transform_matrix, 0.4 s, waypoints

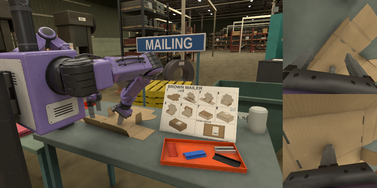R 495 28 15, 0 41 -91, -5 91 41, 0. L 397 122 99, 4 1 -100, 88 48 4, 94. Base. Camera -247 -694 476, 78 57 -27, 58 -81 -4
right matrix: -0.999 -0.045 -0.004 0.495 -0.043 0.910 0.413 0.028 -0.015 0.413 -0.911 0.015; gripper: 0.000
left matrix: -0.477 0.878 0.040 0.397 0.879 0.477 0.012 0.122 -0.009 0.041 -0.999 0.099; gripper: 0.094
base: 0.000 0.000 0.000

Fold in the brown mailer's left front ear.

right matrix: -0.999 -0.048 -0.020 0.493 -0.052 0.914 0.402 0.028 -0.002 0.403 -0.915 0.003; gripper: 0.001
left matrix: -0.747 0.665 0.017 0.367 0.665 0.747 0.015 0.138 -0.003 0.023 -1.000 0.099
